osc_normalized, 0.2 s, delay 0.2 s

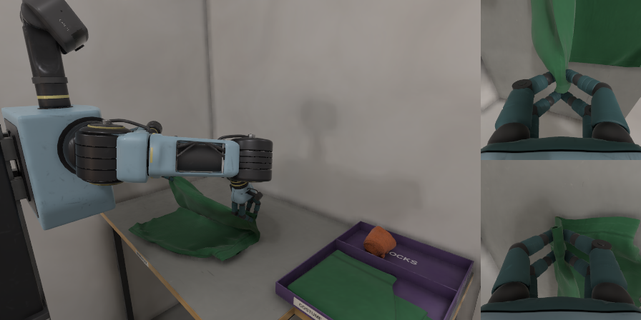R 544 -119 114, 25 -1 -97, -97 1 -25, 2, tips 19 -11 129, 19 7 128, -19 8 128, -19 -9 129. L 486 296 181, 28 0 -96, -96 1 -28, 1, tips 18 11 129, 19 -7 130, -19 -5 129, -19 6 129. Base. Camera -84 -747 574, 66 70 -27, 72 -69 -3

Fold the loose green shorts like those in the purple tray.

[-0.054, -0.003, -0.021, -0.008, -0.036, 0.006, 1.00, 0.000, 0.000, 0.000, 0.000, 0.000, 0.000, 0.000, 0.000, 0.000, 0.000, 0.000, 0.000, -0.110, -0.001, -0.053, -0.001, -0.033, -0.012, 1.00, 0.000, 0.000, 0.000, 0.000, 0.000, 0.000, 0.000, 0.000, 0.000, 0.000, 0.000, 0.000, 0.000, 0.000, 0.000]
